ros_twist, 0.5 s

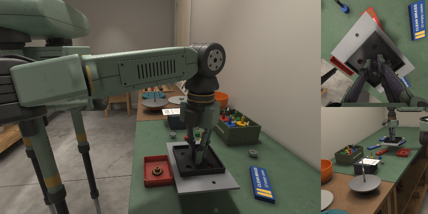R 562 -248 110, -1 0 -100, 71 -70 0, 14. Base. Camera 431 -610 382, 9 93 -35, 99 -10 -2

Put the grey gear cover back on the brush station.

twist: {linear: {x: 0.163, y: 0.171, z: 0.058}, angular: {x: 0.00, y: 0.00, z: 0.00}}
gripper: {position: 0.000}
cmd_vel: {linear: {x: 0.000, y: 0.000}, angular: {z: 0.000}}
